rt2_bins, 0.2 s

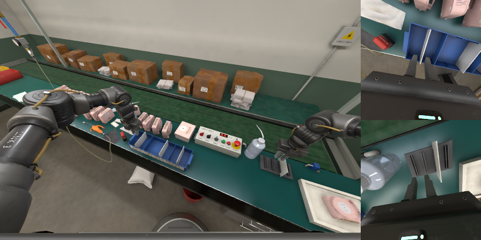R 447 -551 124, 0 1 -100, -42 -91 -1, 20. L 611 288 135, 1 0 -100, -38 -93 0, 20. Base. Head 0 46. Camera 131 0 746, 70 0 -72, 0 -100 0

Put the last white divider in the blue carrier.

0 122 100 127 128 128 129 209 128 128 128 128 128 128 209 128 128 128 128 128
